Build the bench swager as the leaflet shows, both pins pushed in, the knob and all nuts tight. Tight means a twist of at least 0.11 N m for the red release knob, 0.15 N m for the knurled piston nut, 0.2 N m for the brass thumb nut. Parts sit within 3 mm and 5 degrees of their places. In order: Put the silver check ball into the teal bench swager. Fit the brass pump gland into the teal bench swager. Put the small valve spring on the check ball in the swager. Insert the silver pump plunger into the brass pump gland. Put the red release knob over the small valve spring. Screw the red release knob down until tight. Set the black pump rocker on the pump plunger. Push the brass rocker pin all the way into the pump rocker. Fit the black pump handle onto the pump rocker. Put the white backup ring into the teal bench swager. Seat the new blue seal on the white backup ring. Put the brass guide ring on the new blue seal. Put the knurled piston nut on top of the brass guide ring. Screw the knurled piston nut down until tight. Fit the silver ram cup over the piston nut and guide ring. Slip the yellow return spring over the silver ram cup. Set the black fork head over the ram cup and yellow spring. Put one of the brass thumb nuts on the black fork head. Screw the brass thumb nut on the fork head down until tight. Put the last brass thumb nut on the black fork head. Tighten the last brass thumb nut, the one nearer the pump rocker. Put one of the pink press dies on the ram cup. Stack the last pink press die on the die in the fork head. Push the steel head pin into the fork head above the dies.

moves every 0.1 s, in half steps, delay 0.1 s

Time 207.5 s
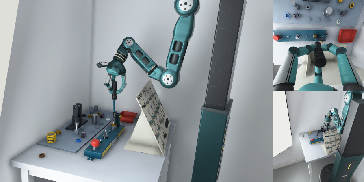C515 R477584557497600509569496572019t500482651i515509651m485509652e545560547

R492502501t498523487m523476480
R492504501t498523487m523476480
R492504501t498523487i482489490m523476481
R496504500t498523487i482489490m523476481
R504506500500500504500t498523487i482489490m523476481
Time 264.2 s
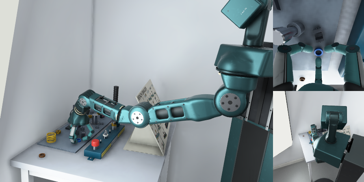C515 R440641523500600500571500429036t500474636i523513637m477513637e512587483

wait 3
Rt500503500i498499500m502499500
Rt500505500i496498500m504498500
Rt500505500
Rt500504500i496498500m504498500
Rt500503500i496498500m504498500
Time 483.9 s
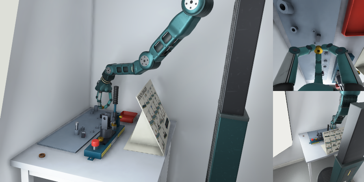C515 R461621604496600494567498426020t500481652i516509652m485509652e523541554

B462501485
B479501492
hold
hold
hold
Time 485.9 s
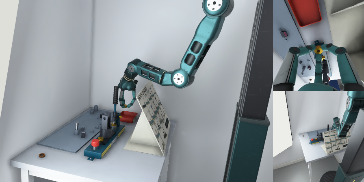C515 R493609579497600499547501412019t500482652i515509652m485509652e559556529

R508478398513542494500
R487486404514550492500
R469496409514558490500
R453510419510566491500
R446524430507572496500
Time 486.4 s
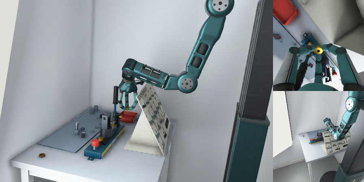C515 R494604554504599511509511401019t500482652i515509652m485509652e558557519

R447538448500570506500
R449548464494564516500
R454552483490556523500
R459552494488544526500
R471552500491530521500
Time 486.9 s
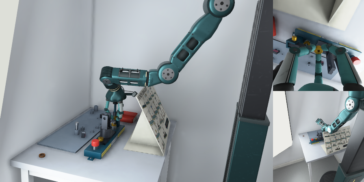C515 R481614541503600507452508413019t500482652i515509652m485509652e536547518

R482544501493516512500
R490526501498506507500
R496508501499502502500
Rt500512494i483490490m517490490
Rt500510496i486492493m514492493
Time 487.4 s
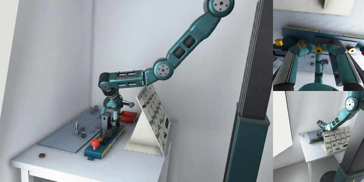C515 R476623541493600503439498421019t500482652i515509652m485509652e532545520

R502500499
Rm514492492
R499502498
R496510499
R494520502500498500500
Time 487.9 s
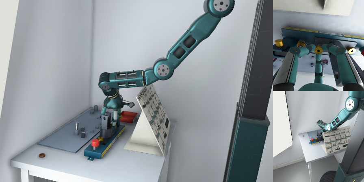C515 R476623541493600502439498421020t500481652i516509652m485509652e532545520

R492524502
R494520502
Rt500511495i485491492m515491492
hold
Rt500513494i483490490m516490491
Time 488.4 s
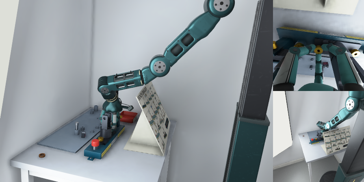C515 R475627541494600502440498420020t500481652i516509652m485509652e528542520

Rt500514493i481489489m519489489
R496504501t500511495i485492492m514492492
Rt500503499i496497498m504498498
Rt500499500i501500500m499500500
Rt500498500i501501500m499501500
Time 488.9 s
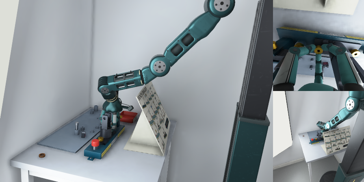C515 R475627541494600502440498420020t500481652i516509652m485509652e528541520

Rt500498500i501501500m498501500
Rt500498500i502501500m498501500
Rt500495500i504502500m495503500
Ri504502499
Rt500498500i504502499
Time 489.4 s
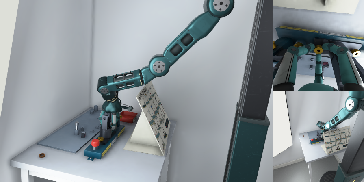C515 R475628541493600502440498420028t500477652i519511653m482510652e527541520

hold
R499496498i502501500
R499482498
R500472500i500500501
R500478500
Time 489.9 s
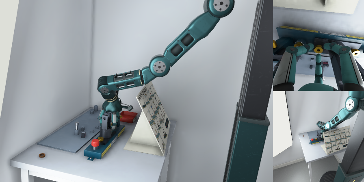C515 R475627541493600502440498420034t500475652i523513652m479512652e528542520

hold
hold
Ri499500500
hold
Rt500499500m499501500
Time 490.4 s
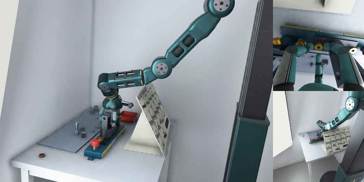C515 R475624541493600502440498420034t500475652i522513653m479512652e530543520

R504488499t500493500i506503500m494503500
R512472497500498500500t500488500i512507500m489506500
R514454492500494500500t500484500i518510499m486508500
R512440491501490502500t500483500i516509499m484509500
R507432488499484502500t500482500i515509500m484509500
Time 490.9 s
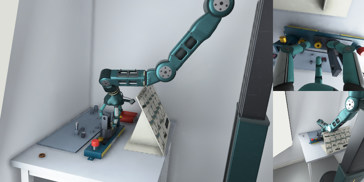C515 R477617540493600502442497418062t500461652i535520652m467519652e535547519

R503432487499480502500t500482500i514508500m483510500
R499438482501476502500t500482500i515509500m483510500
R495446474500470500500t500482500i516509500m483510500
R492460471499464498500t500485500i513508500m487508500
R487478475501462498500
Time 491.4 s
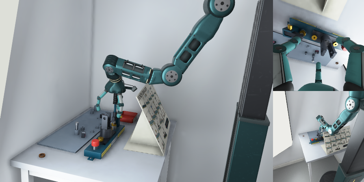C515 R477601535491600500461496408117t500433653i558533653m442533653e541550517

R485492481501462496500
R483498492501462496500t500499500
R481500499501462496500
R481500505501462496500
R481500507499462496500
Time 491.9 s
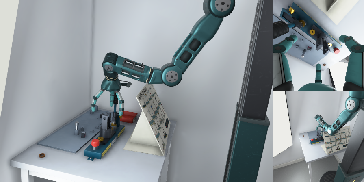C515 R473599532495600498495498400130t500426653i563536653m437536653e540550516

R482502509499462496500
R480502510501464496500
R480502512501464496500
R480504512501462496500
R480508512501462496500
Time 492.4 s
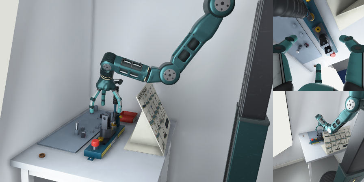C515 R468600535501600497528497404130t500426653i563536653m437536653e538549517

R480510510499462496500
R480514510497462497500
R482524511496462499500
R485536512495464503500
R489550511493464506500
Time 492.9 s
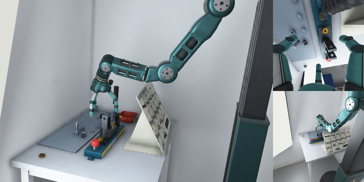C515 R463604537505600497559494419130t500426653i563536653m437536653e536548519

R491560513492466508500
R492566510490470511500
R494566510491474513500
R496562507494482510500
R499552502
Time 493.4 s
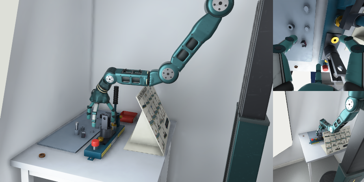C515 R461620540499599490579495439130t500426653i563536653m437536653e539549523

R498534501501498502500
R500516500
hold
hold
R500498500
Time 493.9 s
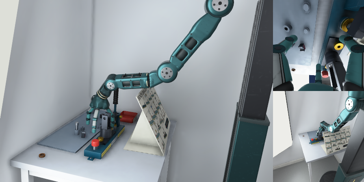C515 R460626540498599490580496440130t500426653i563536653m437536653e538548524

R493500504
R483502507
R471502501
R469502492
R493500473
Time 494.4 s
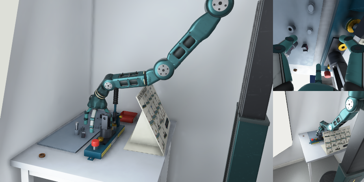C515 R456626540498599490580496440130t500426653i563536653m437536653e534546524

R525500460
R549500458
R558502462496502499500
R552504492i504503499
R530506519i506503499
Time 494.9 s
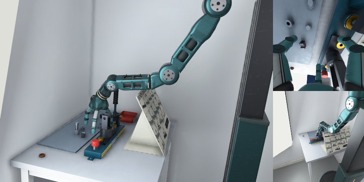C515 R461626537497599490583497444130t500426653i564537652m437536653e541550522

R467494530
R435500511i499500500
R457504487
R507504471
R548500462
